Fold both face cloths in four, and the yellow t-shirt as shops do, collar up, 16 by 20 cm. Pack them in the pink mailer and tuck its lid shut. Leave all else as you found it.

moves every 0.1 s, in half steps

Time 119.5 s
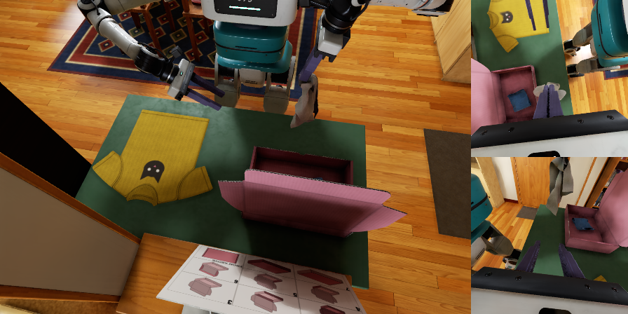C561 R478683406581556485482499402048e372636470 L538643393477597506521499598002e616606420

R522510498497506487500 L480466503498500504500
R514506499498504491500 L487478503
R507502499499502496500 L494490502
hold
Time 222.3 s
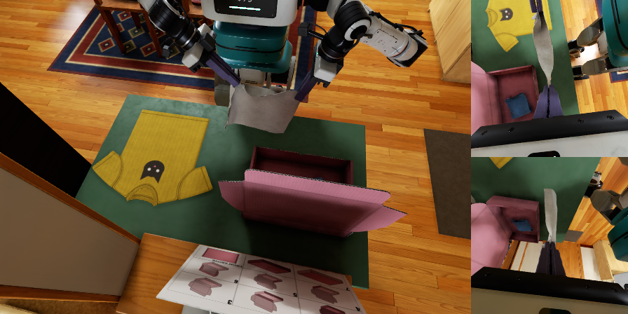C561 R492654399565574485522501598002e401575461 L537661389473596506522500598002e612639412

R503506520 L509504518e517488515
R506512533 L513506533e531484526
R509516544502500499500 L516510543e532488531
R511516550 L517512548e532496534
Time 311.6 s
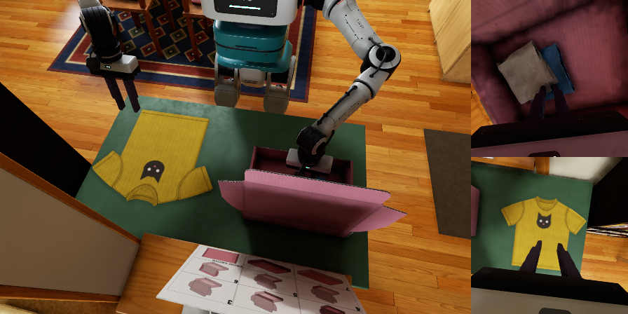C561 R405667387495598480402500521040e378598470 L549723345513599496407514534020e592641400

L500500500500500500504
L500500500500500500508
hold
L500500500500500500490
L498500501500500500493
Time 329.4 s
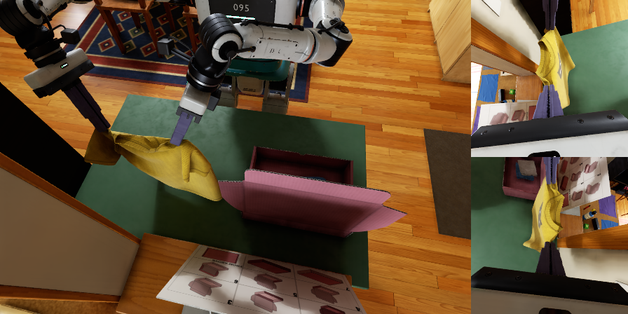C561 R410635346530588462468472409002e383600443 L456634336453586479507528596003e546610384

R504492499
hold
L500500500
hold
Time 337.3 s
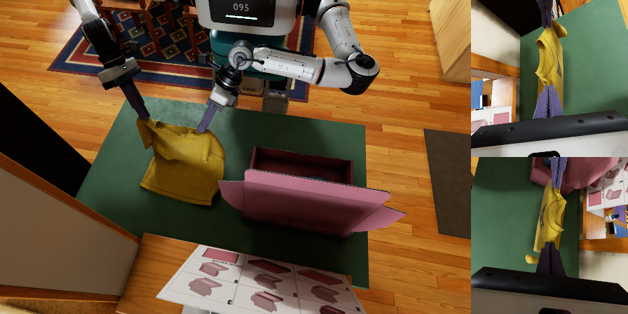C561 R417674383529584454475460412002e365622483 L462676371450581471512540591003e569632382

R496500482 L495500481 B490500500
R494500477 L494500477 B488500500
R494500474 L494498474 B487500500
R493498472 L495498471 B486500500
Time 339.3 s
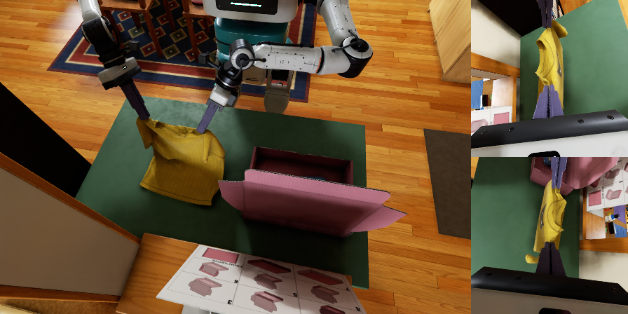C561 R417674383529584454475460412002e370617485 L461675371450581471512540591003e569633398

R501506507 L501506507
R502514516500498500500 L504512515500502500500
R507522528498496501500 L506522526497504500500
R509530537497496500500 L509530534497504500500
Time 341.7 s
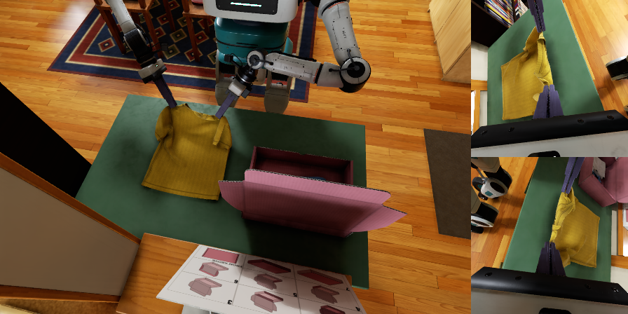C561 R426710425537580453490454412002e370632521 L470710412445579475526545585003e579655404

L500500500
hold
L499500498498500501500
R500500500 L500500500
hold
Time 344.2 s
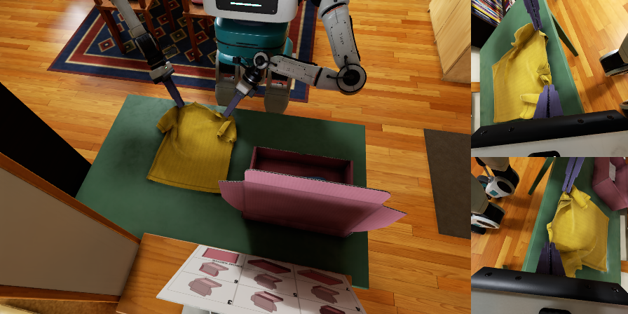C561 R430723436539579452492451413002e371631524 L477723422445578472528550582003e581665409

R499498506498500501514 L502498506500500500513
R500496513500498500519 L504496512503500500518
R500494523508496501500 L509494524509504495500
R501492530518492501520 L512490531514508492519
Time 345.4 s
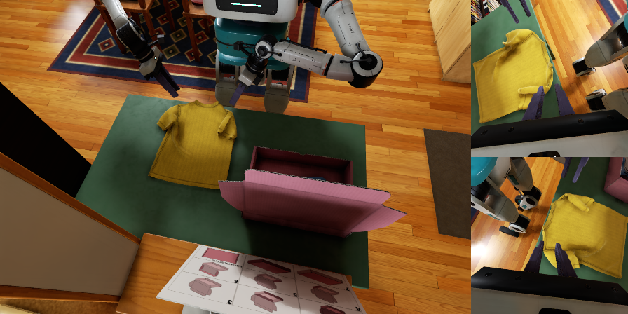C561 R428705438540591486499486401030e369630515 L486707429457590497537520591029e585648403

R495450471508506504500 L522466493507494492500
R495452468505506503500 L521468488505494493500
R496454462504506505500 L521468488505494493500
R496454460504508505500 L522468485505494493503
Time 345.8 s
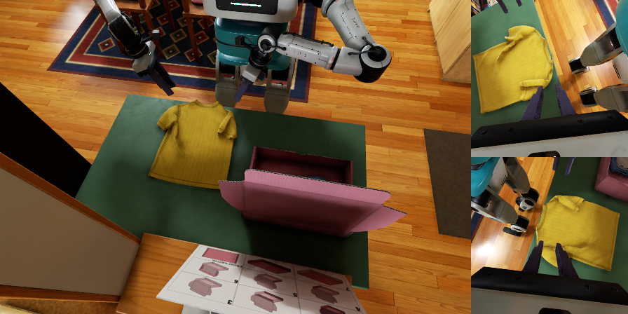C561 R427695432537592489495490401033e368629506 L490701427461592500535515593032e587642402

R496454457504508505500 L522470483505494493500
R495456455505508506504 L521472481505494493500
R496458453505506506500e506476439 L519474479505492493500
R496458447504506505505 L519476479505492493500
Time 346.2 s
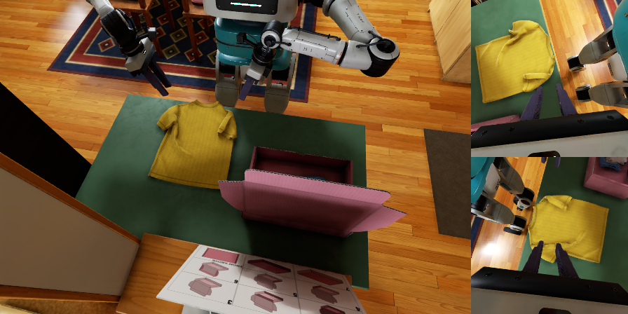C561 R426684422532594491489494401033e368625494 L496694423466594502530509595035e591637403

R498460446504508505500 L518476478505494493500
R498462443504508505500 L519480475505494493504
R497464438504508505500 L517482474505494493500
R499466437504506505500 L517484474505494493500
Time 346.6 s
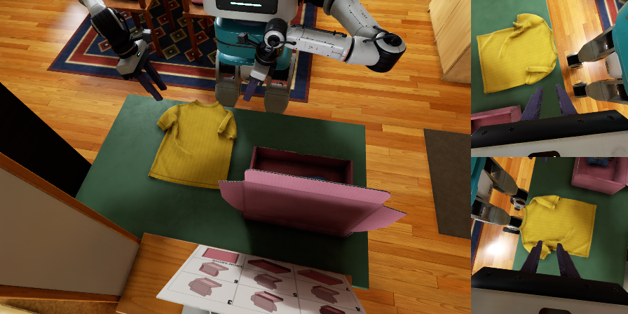C561 R425676409529595492484497401038e371620480 L500689418471596504526504597035e593634404

R500470439504506505500 L516488475503494495500
R499474444504506505503e525474447 L514492476503494495500
R500482459502504503500 L511494481
R500488474500504503500 L507496489502498499500
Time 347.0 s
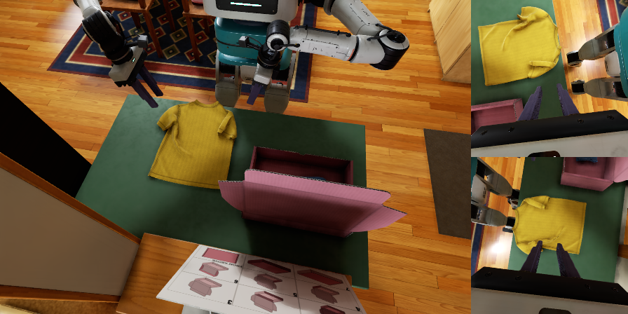C561 R425670397526596495480500402038e376615468 L503687413474596505522500598039e594632404

R500496487
hold
R500500500
hold
hold
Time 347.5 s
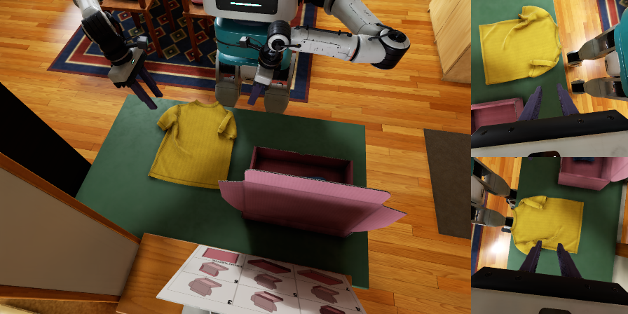C561 R425669396525597494479499402041e377615467 L503687412474596505521500598039e595632404

hold
R507504492500504500500 L496502498500496500500
R516508482502510499500 L493504498500490500500
R526514469502518499500 L488506497500484500500
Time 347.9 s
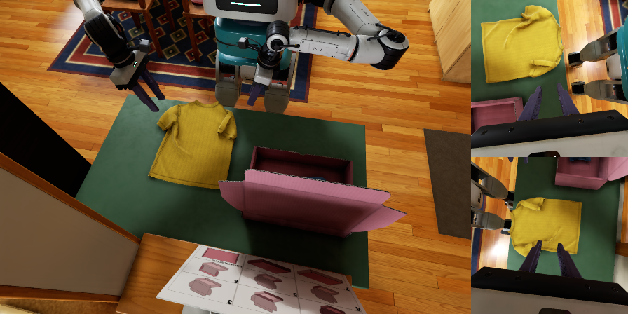C561 R428670393525597493474500404041e378615466 L502687412474596504516500599039e594632404

R535518460500524500500 L483508495500480500500
R536520456500526500500 L481510495500476503500
R536522456500526500500 L481512495500476503500
R536524459498526501500 L481512495500476503500
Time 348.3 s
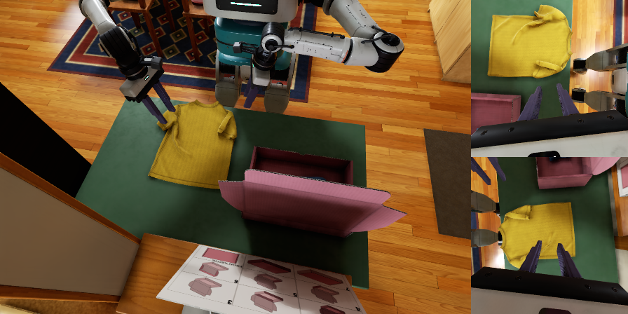C561 R436675384523597489455500410041e383615457 L498689411472596499499500600039e591633403

R535522460497528500500 L481512495500476503503
R536522461499528498500 L480512498500476500500e481500492
R536522461500526500500 L481512495500476500500e481498492
R534524463500526500500 L481512492500476503500
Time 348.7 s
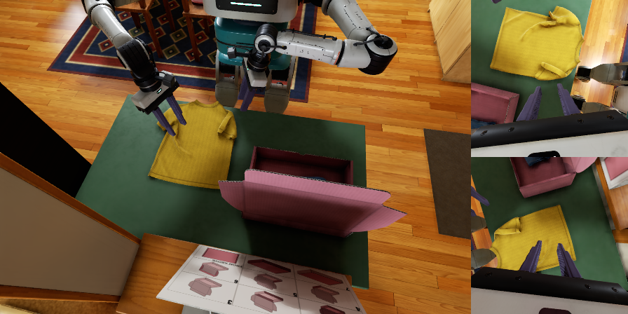C561 R444680375520597484438500421041e389616450 L493692410472596494480500598042e587634401

R533526464499526498500 L481512495500478503500
R530524466497526500500 L482512496498478501500
R530524466498526501500 L482514496498476501500
R531526468500526500500e535498470 L481514495501476502500
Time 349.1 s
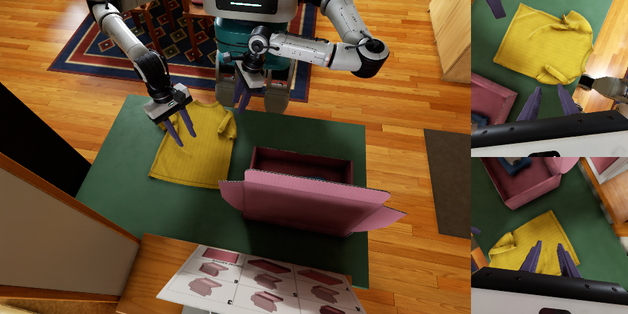C561 R450686368517597481424500435041e395617443 L489695409472595489463500593042e582636400

R529526469499528498500 L482514494501476502500
R526526472497528500500 L481514495498478501500
R527528473498526501500 L481514495497478502500
R527528473498526501500 L481516495498478501500
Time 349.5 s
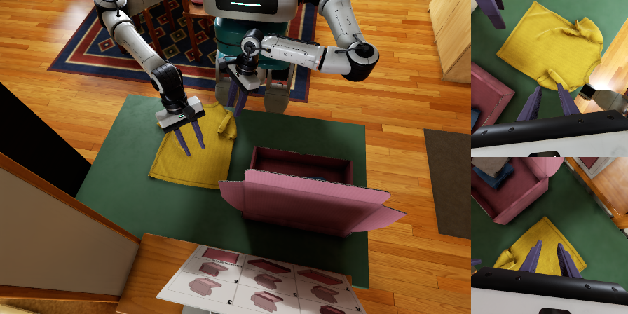C561 R456691362513597477413500451041e403617437 L486698408473595484449500586042e576638399

R524528473497526500500 L482516494498478501500
R524528476497526500500 L481516495497478502500
R524530476497526502500 L482516496498478504500
R524532476497526502500 L483518495500478503500
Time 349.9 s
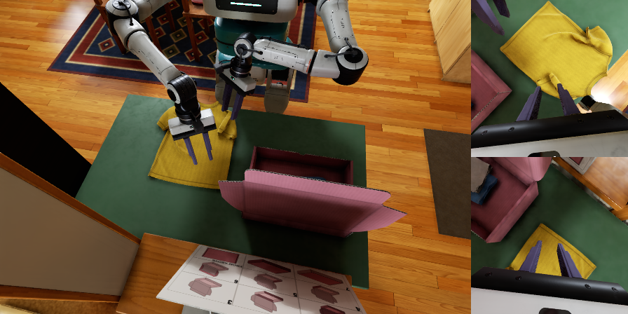C561 R462698356506596474404498471041e411620432 L481702406475594478434500575042e570640399

R524532476497526500500 L483520495498478501500
R523532477497526500500 L481518495498478501500
R521532478496526501500 L481518495498478501500
R521532478497526502500 L483520495497478502500
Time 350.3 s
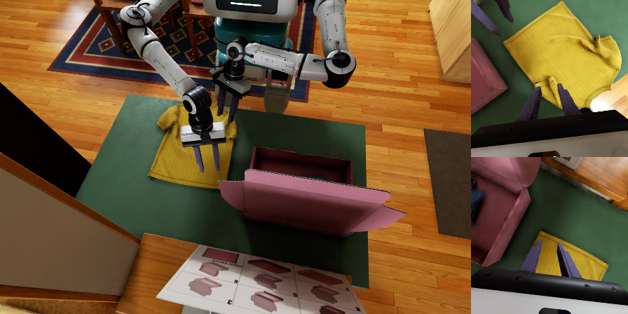C561 R467706351500596471400498491041e420623428 L477706405479594473422500563042e563644399

R521534481498526501500 L482520494497478502500e471510502
R521534481497528500500 L481520495498478501500e468506502
R519534482496526501500 L482520496498480501500
R516532485497524502500 L485520497498480501500
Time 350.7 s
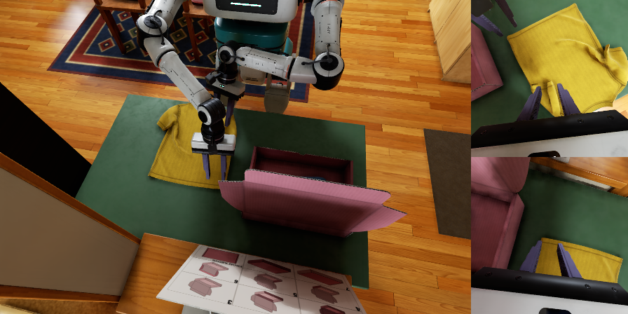C561 R471713347494595470401497511041e430628425 L473711404483593469413500549042e556646400

R513528487498522501500 L486518496498482501500
R510520490497516500500 L489512496498488501500
R506514495497508500500 L493508498498492501500
R503506498498504501500
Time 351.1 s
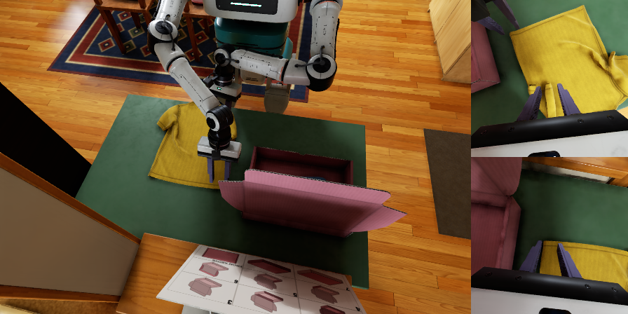C561 R473717345491595470402497522041e437632424 L471713403485593466409500541042e552648401

L500502500
R500500500500500500500
hold
R500502500 L500502500
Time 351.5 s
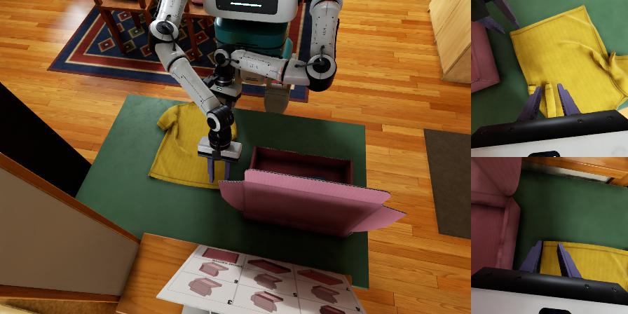C561 R473717345490595470403497522041e437632424 L471713403485593466409500541042e552649401

R500510500 L500512500
R500518500 L502524499
R500522500 L502530499
R500524500 L502530499
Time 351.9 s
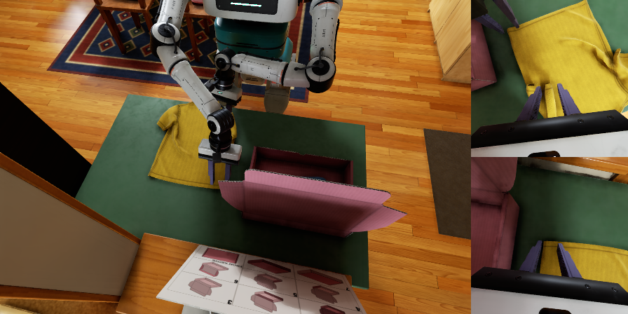C561 R473721345490595470403497522041e438634424 L471718403485593466409500541042e552651401

R500522500 L504530499
R500520500 L504528499
R500514500 L502516499
L500506500
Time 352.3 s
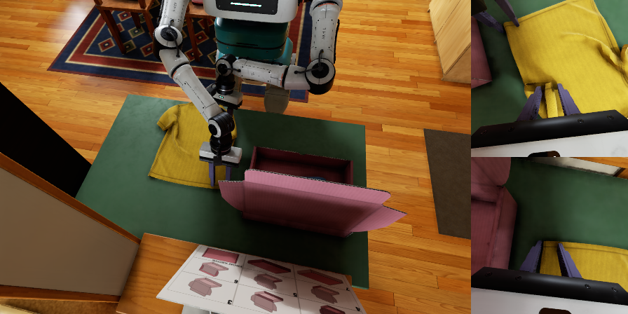C561 R473725345490595470402497522041e439637424 L472723403485593466409500541042e553654402

hold
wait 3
R500502500
R499504498
R500508497
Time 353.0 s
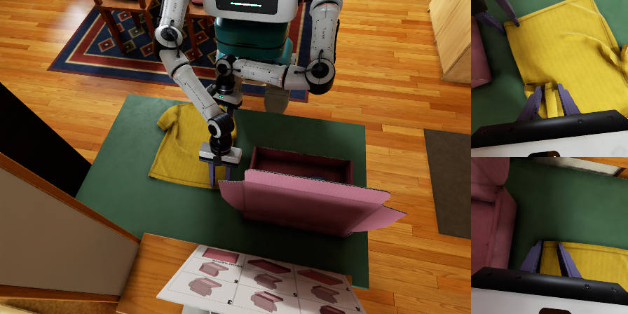C561 R473725345490595470403497522041e439637424 L472723403485593466409500541042e553654402

R500508497
R500508500502500499500
R500510500
hold
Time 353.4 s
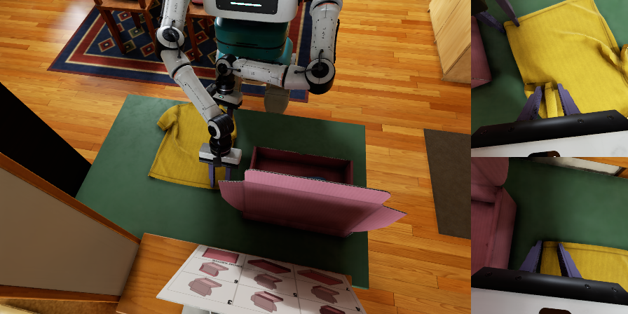C561 R473726345490595471403497522041e440638424 L472723403485593466409500541042e553654402

hold
R500510500500500500494
R497510500
R496510501500500500489
R494510502
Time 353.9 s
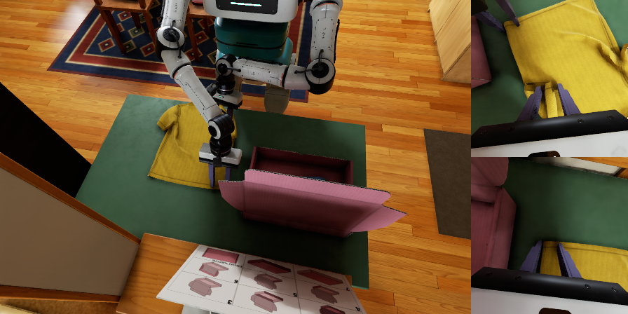C561 R473726345490595470403496522040e440638424 L472723403485593466409500541042e553654402

R494510502502500499484
R497510502
R497510502500500497495
R494510502
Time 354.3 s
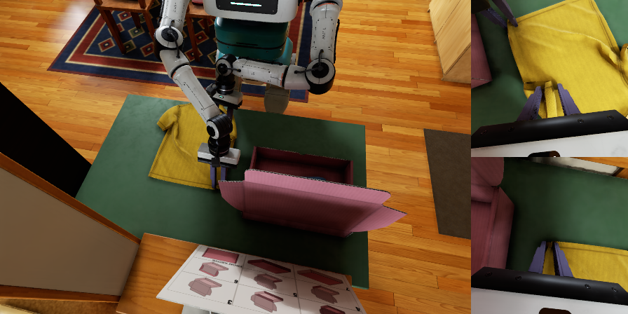C561 R471725345490595471403497522020e439638424 L472723403485593466409500541042e553654402

R494512502500500500494
R494510502
R495510504502500499493
R491512505502500499493
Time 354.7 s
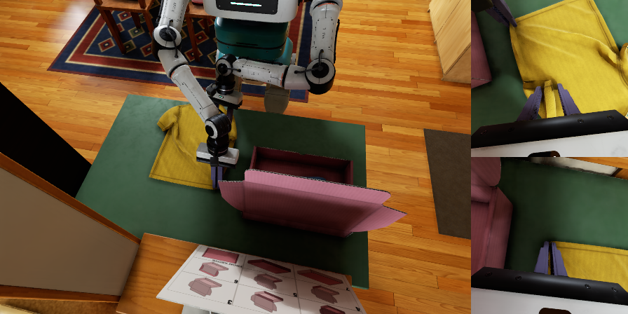C561 R470725345490595470403497522005e438637424 L472723403485593466409500541042e553654402

R491512505
hold
R495510504
hold
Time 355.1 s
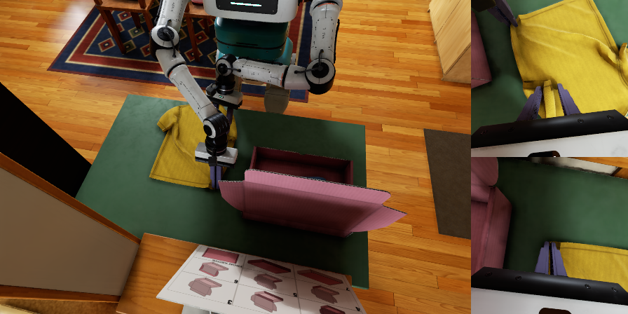C561 R470725345491595470403497522005e437637424 L472723403485593466409500541042e553654402

R497512502
hold
hold
L499500498500500500490
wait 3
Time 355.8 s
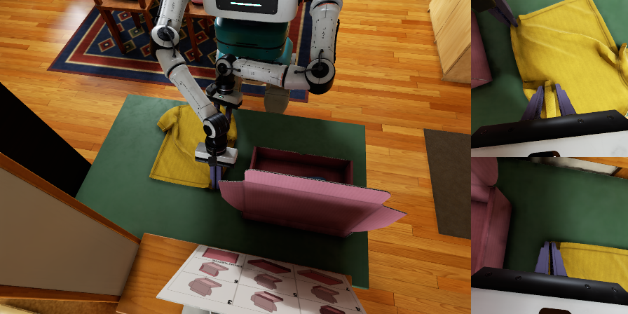C561 R470725345491595470403497522005e437637424 L472723403485593466409500541032e553654402

L500500500500500500490
hold
hold
hold
L500502497500500500490
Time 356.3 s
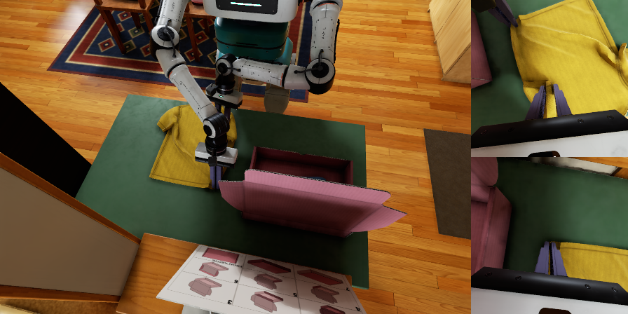C561 R470725345491595470403497522005e437637424 L472723403485593466409500541022e553654402

hold
L500502500
hold
L500500500500502500494
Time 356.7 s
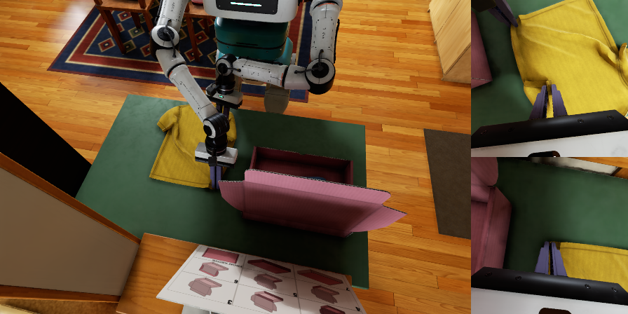C561 R470725345491595470403497522005e437637424 L472723403485593466409500541004e553654402

L499500498500502500494
L499500498500500500500
hold
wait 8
L502502499
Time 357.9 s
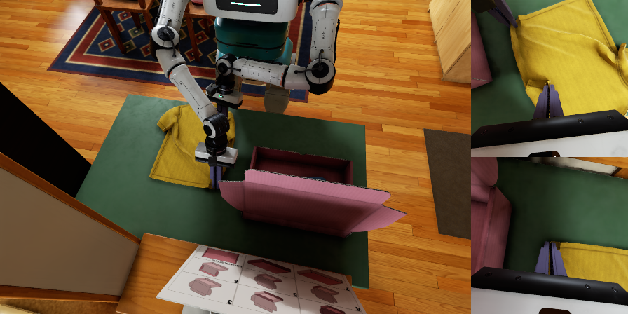C561 R470725345491595470403497522005e437637424 L472723403484593466409500542003e553654402

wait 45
L499502498
hold
L499502498
hold
hold
R497510502 L500492500500502500500
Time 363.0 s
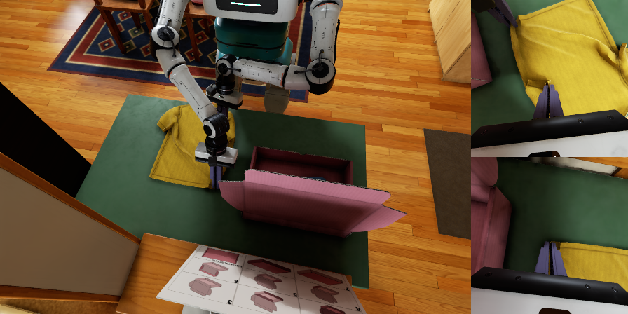C561 R470725345491595470403497522005e437637424 L472723403484593466409500542003e553654402

R495506504 L503482500500504500500
R495500504 L504468502498506501500
R494494502500500497500 L504458505498508501495e508472491
R494488502 L502456506498508501500
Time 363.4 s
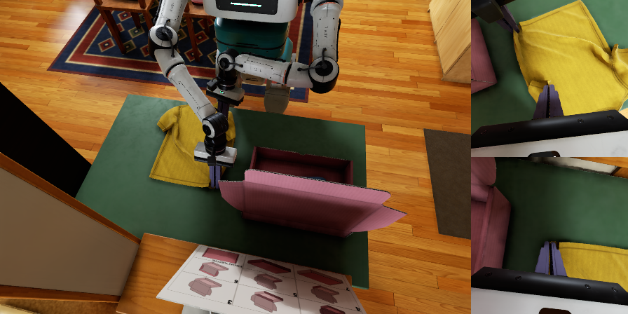C561 R469725345491595471402498522004e435636424 L473717404482592466411500546003e555650401

R494486502 L502458506498508501500
R494486502500498500500 L503460508498510501500
R491486502500498497500 L503462508498510501500
R487484503499498496500 L499464508497512500500
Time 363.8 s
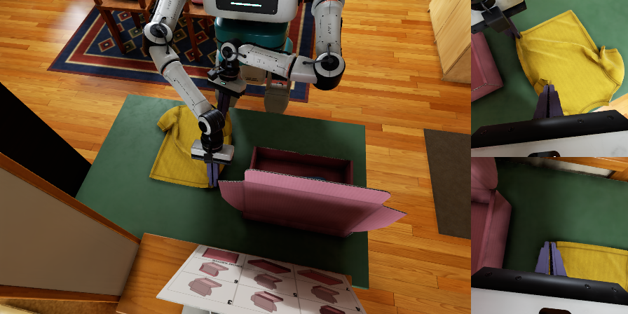C561 R467722346493595470402499521004e432634425 L473708405479591466414499552002e557646400

R482484504498498491500 L493466511497516500500
R478482505498496488500 L481466515498520501500
R471482505497496487500 L471468518497522502500
R469486506496496485500 L465476520497522502500
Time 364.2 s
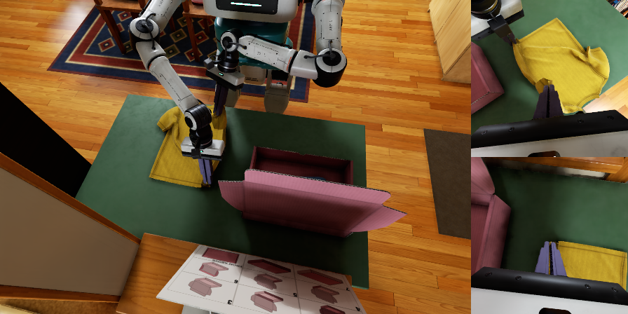C561 R463718347499595469402506519004e421631427 L471701407474591467421500561002e556642399

R471492508498496484500 L462486520497522502500
R474500506498494484500 L461496518500522503500e478490502
R477504506498494484500 L461506518500520503500
R478506505498494484500 L460514517498520504500
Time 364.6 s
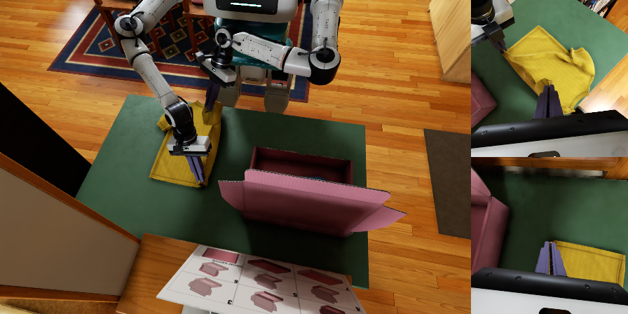C561 R457717348512594467403518515004e410633432 L462699412468590470432500574002e551640399

R481508505496494485500 L458518518498520504500
R482510504496496485500 L462522517498520501500
R484508502498496484500 L464524516498518501500
R487508503499496486500 L467524513500516503500
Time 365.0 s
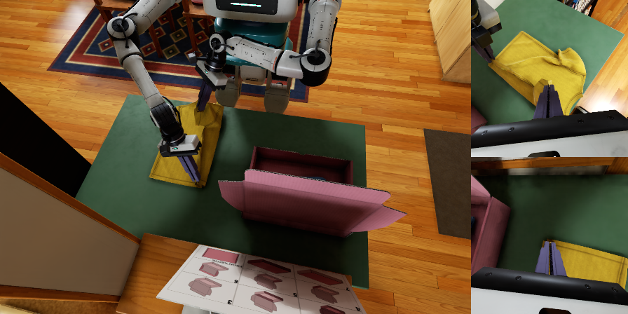C561 R453719349525590465405531511004e402637437 L453704416462589475445500584002e546643401

R487510503497496487500 L472524512500516503500
R490510503497496487500 L476528511498516501500
R490510503497496487500 L477532513500514500500
R491512502497496487495 L479536512500514500500
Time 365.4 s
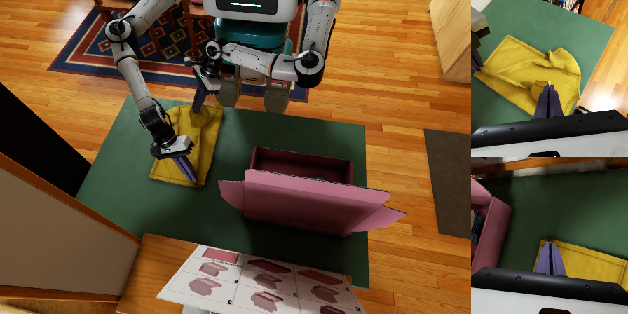C561 R450720350534587464408539507004e398642440 L448709418459588478454500589002e543646402

R491514502497494487500 L482540509500514500500
R494512499496496488500 L485538507501512502500
R496510501497498490500 L488534507501512502500
R498508501498498491500 L491526505e495506504
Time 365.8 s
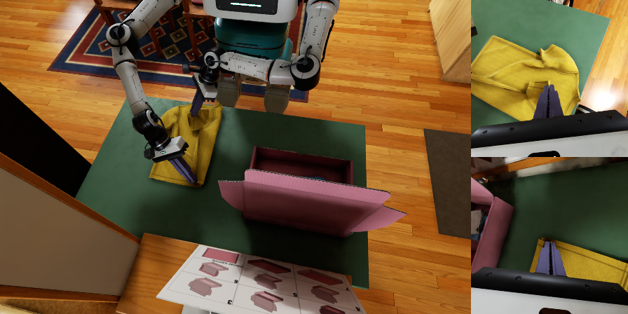C561 R449723350544582463412548503003e397647443 L443718420456588483464500593002e542651404

R498506501 L494516502500506500500
R500504500499498498500 L498508501
R500502500
hold
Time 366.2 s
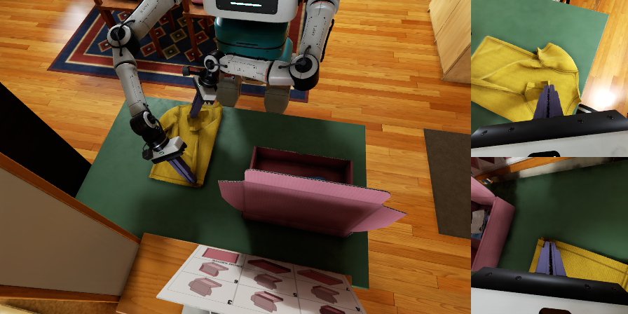C561 R449724350546581463414550502003e397648444 L443720421456588485466500594002e542651404

hold
R494500499500500500514 L497498505498500501515
R488496502501502502518 L494496512498500501519
R478494505503504510500 L491494525
R472490507505508522522 L489492532500500500522
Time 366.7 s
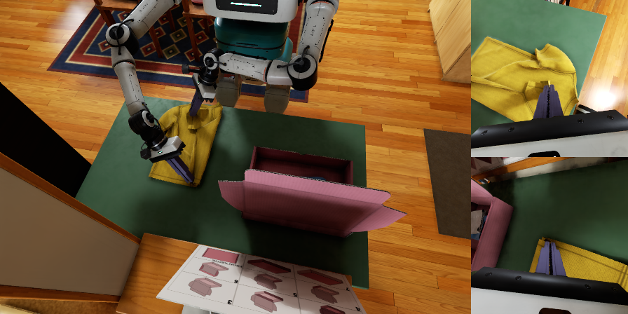C561 R446723350543583464412547504005e396646444 L442720423456588484466500594008e540651404

R468484508508508527500 L491482527500504500500
R463476509511508527505 L495470517500510500505
R461464508511508524500 L498452507500516500500
R456456509513508523503 L498438501500520500504
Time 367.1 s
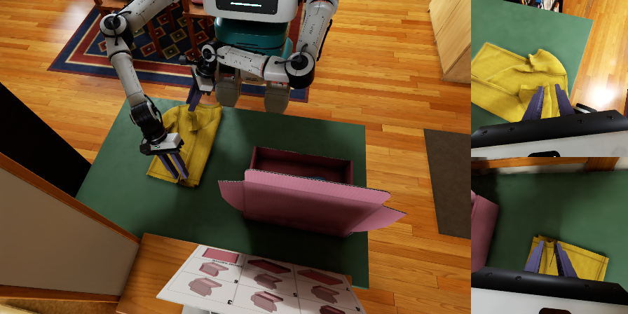C561 R439719352526591467406531511030e396636442 L440715428455588486471500596030e538648404

R450468511515506519500 L497440500500522497500
R444488513515504516503 L494450499502522496503
R436498515514502514500 L492460496502522496500
R433498515514502514503 L492466496499522496500
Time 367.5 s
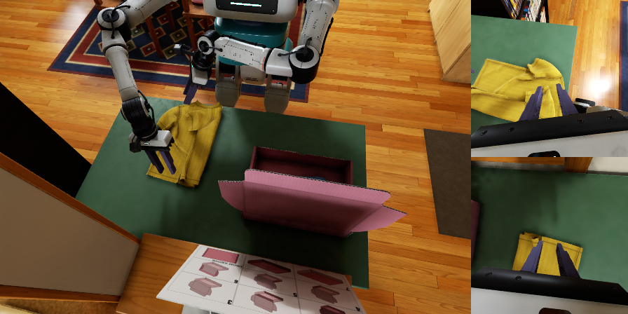C561 R426714355511597477403515518036e397631441 L439701427455589495489500599037e539641402

R433498515513504513500 L491474495499520496500e492474499
R438500516512504511500 L491480495500516497503
R450500511507502509500 L492488496500512497500
R469500506505500506500 L495494497500508497500
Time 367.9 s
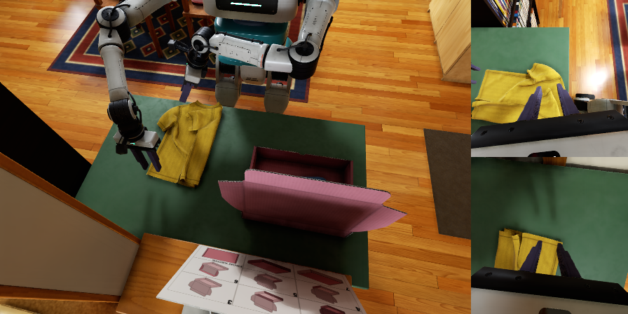C561 R414713358503599484402506521039e397631440 L438697427457590500501500600040e537637402

R484500505
R496502501501500502500 L500500500
R500500500
hold
